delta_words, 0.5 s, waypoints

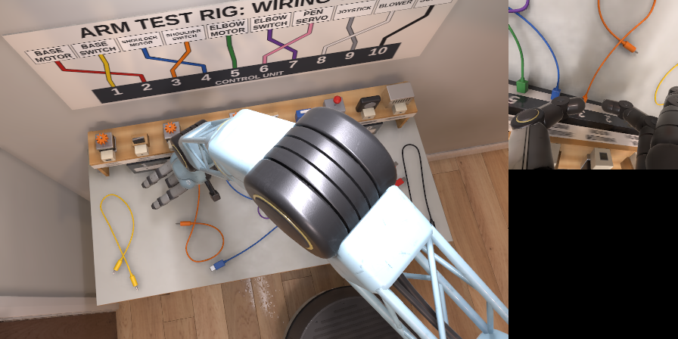R -151 1062 314, -14 99 7, -88 -9 -47, 25, tips 0 -25 157, 30 125 157, 0 24 160, -30 124 157. Base. Camera 1157, 0 96 30, 100 0 0

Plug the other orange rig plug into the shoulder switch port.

R left 6 up 65 near 61 tipnear 2 ccw 38 tipright 4 open 4t500498500i500500500m500502500r500500500 B500500500
